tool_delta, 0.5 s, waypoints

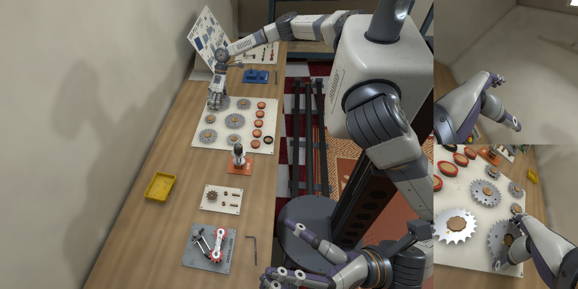R -54 869 1094, 4 100 7, -40 8 -91, 96, tips 15 -2 124, 22 120 114, 4 122 113, -13 120 113, -28 115 94. L 66 442 167, -86 -14 49, 42 35 84, 96, tips 15 12 123, 21 -106 124, 4 -106 125, -13 -107 122, -28 -104 102. Base. Camera 890, -7 74 67, 100 9 0

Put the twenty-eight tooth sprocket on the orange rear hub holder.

R524536456499500515497t500511501i499492503m500498500r500499500l500501498 L500500500 B500500500
